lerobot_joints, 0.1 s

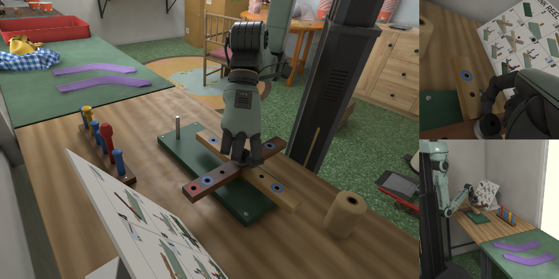R joints -84 -3 125 10 -87 -18, 77 437 88, 4 -1 -100, -23 97 -2, 5, tips 8 39 129, 37 73 131, 8 53 84, -14 50 75. Torso joints 667. Base. Camera 24 869 448, 23 -77 -59, -94 -32 5
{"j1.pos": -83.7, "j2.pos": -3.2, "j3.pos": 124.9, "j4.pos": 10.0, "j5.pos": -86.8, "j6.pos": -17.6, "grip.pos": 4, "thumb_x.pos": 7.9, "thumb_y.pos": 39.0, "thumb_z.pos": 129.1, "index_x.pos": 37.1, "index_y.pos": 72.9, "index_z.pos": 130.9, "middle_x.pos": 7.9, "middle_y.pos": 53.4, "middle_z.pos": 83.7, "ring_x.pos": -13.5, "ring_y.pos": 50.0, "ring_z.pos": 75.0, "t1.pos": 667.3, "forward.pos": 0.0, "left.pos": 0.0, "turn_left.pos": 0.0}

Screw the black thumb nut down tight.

{"j1.pos": -83.7, "j2.pos": -3.3, "j3.pos": 124.9, "j4.pos": 10.0, "j5.pos": -86.8, "j6.pos": -17.6, "grip.pos": 0, "thumb_x.pos": 16.9, "thumb_y.pos": 44.0, "thumb_z.pos": 126.1, "index_x.pos": 31.1, "index_y.pos": 66.9, "index_z.pos": 126.9, "middle_x.pos": 7.9, "middle_y.pos": 53.4, "middle_z.pos": 83.8, "ring_x.pos": -13.5, "ring_y.pos": 50.0, "ring_z.pos": 75.1, "t1.pos": 667.2, "forward.pos": 0.2, "left.pos": 0.0, "turn_left.pos": 0.0}
